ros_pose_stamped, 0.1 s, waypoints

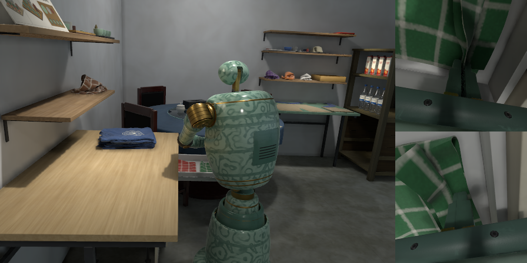R 422 -225 631, 1 2 -100, -56 -83 -2, 0. L 313 -129 642, 0 0 -100, -56 -83 0, 3. Base. Camera -1012 1104 1397, 77 -59 -26, -60 -80 5
right_pose: {position: {x: 0.4215, y: -0.2246, z: 0.6314}, orientation: {x: -0.955, y: 0.295, z: -0.001, w: 0.009}}
right_gripper: {position: 0.0000}
left_pose: {position: {x: 0.3129, y: -0.1287, z: 0.6422}, orientation: {x: -0.957, y: 0.291, z: -0.001, w: 0.001}}
left_gripper: {position: 0.0034}
base: {forward: 0.0000, left: 0.0000, turn_left: 0.000}

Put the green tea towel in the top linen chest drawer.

right_pose: {position: {x: 0.4212, y: -0.2253, z: 0.6317}, orientation: {x: -0.955, y: 0.295, z: -0.001, w: 0.009}}
left_pose: {position: {x: 0.3135, y: -0.1282, z: 0.6425}, orientation: {x: -0.957, y: 0.291, z: -0.005, w: 0.008}}
left_gripper: {position: 0.0031}
base: {forward: -0.0004, left: -0.0002, turn_left: 0.000}
